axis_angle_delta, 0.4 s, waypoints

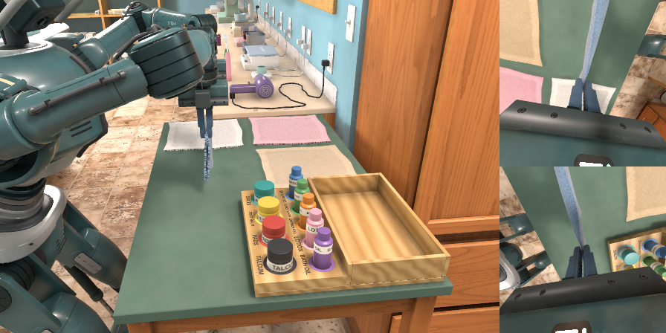R 379 41 168, -1 6 -100, 100 -5 -1, 5. L 387 252 169, 0 -6 -100, -100 5 0, 5. Base. Camera 396 -853 522, 8 89 -45, 99 -11 -2

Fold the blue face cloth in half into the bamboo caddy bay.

right position: 3.6 -1.3 5.0; rotation: -0.22 -0.20 0.95 1.8; gripper: 0.5
left position: 3.1 -1.4 4.9; rotation: 0.03 0.06 1.00 1.3; gripper: 0.5
base: 0.0 0.0 0.0
